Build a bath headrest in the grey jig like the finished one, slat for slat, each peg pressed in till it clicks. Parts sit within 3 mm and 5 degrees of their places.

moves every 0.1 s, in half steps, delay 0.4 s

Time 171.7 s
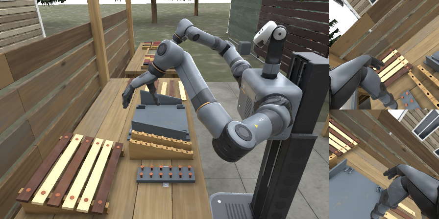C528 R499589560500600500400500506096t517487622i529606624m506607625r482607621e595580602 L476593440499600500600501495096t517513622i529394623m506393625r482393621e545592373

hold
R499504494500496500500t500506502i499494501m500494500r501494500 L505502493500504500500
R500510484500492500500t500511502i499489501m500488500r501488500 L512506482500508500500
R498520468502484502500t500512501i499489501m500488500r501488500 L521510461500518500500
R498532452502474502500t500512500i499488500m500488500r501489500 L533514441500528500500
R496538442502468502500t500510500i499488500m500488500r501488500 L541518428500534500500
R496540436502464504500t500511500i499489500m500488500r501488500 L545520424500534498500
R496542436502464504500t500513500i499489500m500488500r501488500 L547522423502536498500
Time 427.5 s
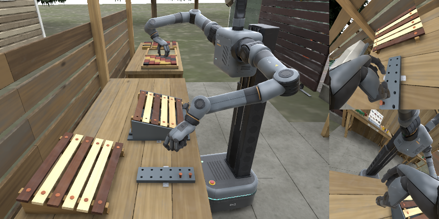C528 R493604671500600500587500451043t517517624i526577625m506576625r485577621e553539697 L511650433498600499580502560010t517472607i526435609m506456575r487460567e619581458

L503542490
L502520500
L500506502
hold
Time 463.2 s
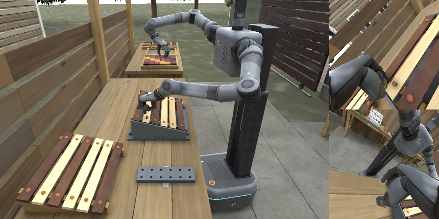C528 R492604671500600500587500451043t517517624i526577625m506576625r485577621e553539697 L471641508475597499590523464000t524456581i523453624m506456575r487460567e587593462

L496506497
L496506497i500501500
L496512497
L496516499
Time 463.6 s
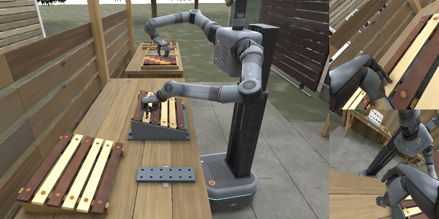C528 R492604671500600500587500451043t517517624i526577625m506576625r485577621e553539697 L472644508476597500590522463000t524456581i524452624m506456575r487460567e588594463

L496520499
L498522496
hold
hold
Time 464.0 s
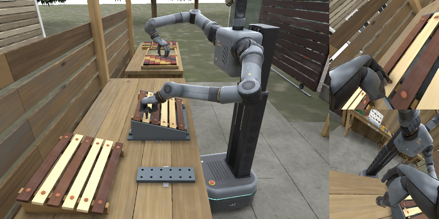C528 R493604671500600500587500451043t517517624i526577625m506576625r485577621e553539697 L471645508475597500590523463000t524456581i523454624m506456575r487460567e587595463

L499524494
L499528492
L499532492
L501536492
L499538490499498496500
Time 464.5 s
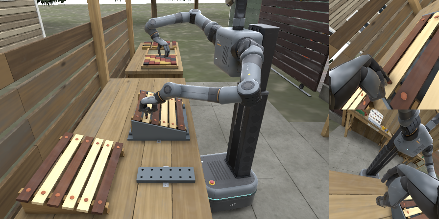C528 R493604671500600500587500451043t517517624i526577625m506576625r485577621e553539697 L471645508475597500590524463000t524456581i523454623m506456575r487460567e586596464

L497536492
hold
hold
hold
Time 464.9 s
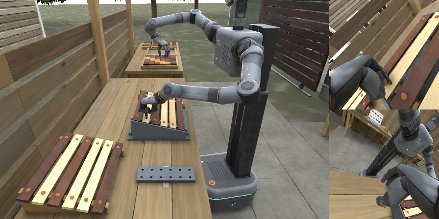C528 R493604671500600500587500451043t517517624i526577625m506576625r485577621e553539697 L471647508475597500590524463000t524456581i523453624m506456575r487460567e586597464

hold
L503508492
L504488485
L498456468499500494500i500501500
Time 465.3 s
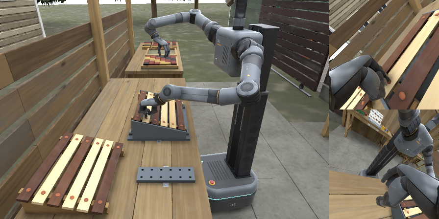C528 R493604671500600500587500451043t517517624i526577625m506576625r485577621e553539697 L470648508474597501590524463000t524456581i523453624m506456575r487460567e586597464

L493430448499500490500
L487428427498500488500
L478438412500500486500
L472444405500500484500
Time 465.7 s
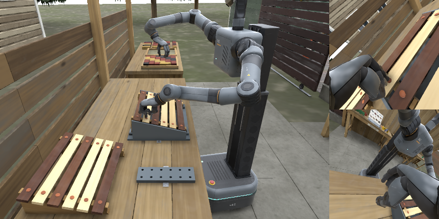C528 R492604671500600500587500451043t517517624i526577625m506576625r485577621e553540697 L471646506476597500591522464000t524456581i524452624m506456575r487460567e587593462

L472448405500502482500
L474448407502502482500
L477450416502500486500
L484462438501500490500
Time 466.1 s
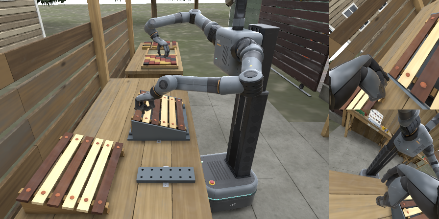C528 R493604671500600500587500451043t517517624i526577625m506576625r485577621e553539697 L467631489485599500592514464000t524456581i524452624m506456575r487460567e582579460

L491476459499500492500
L495488480
L497496494
hold
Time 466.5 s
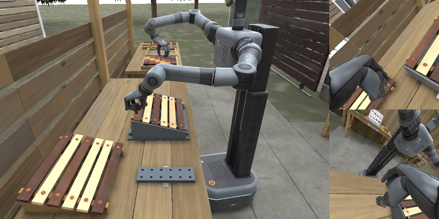C528 R492604671500600500587500451043t517517624i526577625m506576625r485577621e553539697 L462620470497600501593503463000t524456581i524452624m506456575r487460567e574575462

hold
hold
Lt500500507i501492502m500500504r500500501
Lt498508528i502477505m500495522r500501513
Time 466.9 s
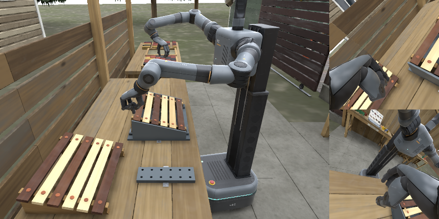C528 R493604671500600500587500451043t517517624i526577625m506576625r485577621e553539697 L461618466500600500593500463000t524456581i524452624m506456575r487460567e572574463

Lt495532542i504457503m500471543r500492537
Lt494550533i505450498m500448542r497456552
Lt496548514m500448526r495439540
Lt498528500i502481495r496449516
Lt499513498m500482500
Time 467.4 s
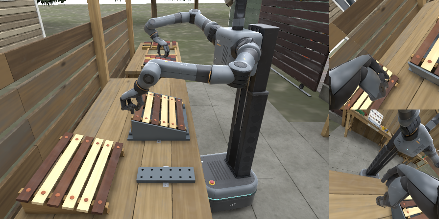C528 R493604671500600500587500451043t517517624i526577625m506576625r485577621e553539697 L461618466500600500593500463007t522464608i525431629m506451599r487461583e572574463

Lr499487498
hold
Lt500501500
hold
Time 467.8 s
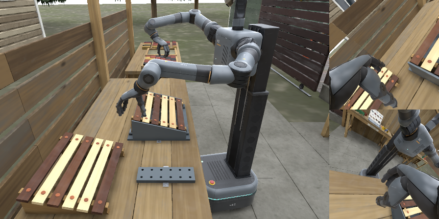C528 R492604671500600500587500451043t517517624i526577625m506576625r485577621e553539697 L461618466500600500593500463096t517510622i529396624m506398625r483401622e572574463

hold
hold
hold
hold
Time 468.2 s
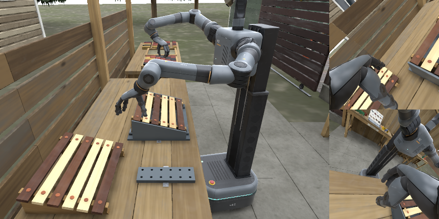C528 R493604671500600500587500451043t517517624i526577625m506576625r485577621e553539697 L461618466500600500593500463096t517513622i529397624m506393624r482393622e572574463

hold
hold
hold
hold
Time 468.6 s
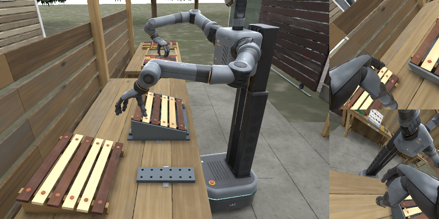C528 R493604671500600500587500451043t517517624i526577625m506576625r485577621e553539697 L461618466500600500593500463096t517513622i529397624m506393624r482393622e572574463

hold
hold
hold
hold
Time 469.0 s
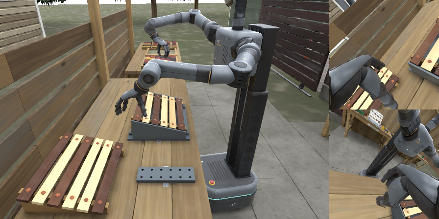C528 R493604671500600500587500451043t517517624i526577625m506576625r485577621e553539697 L461618466500600500593500463096t517513622i529397624m506393624r482393622e572574463

done
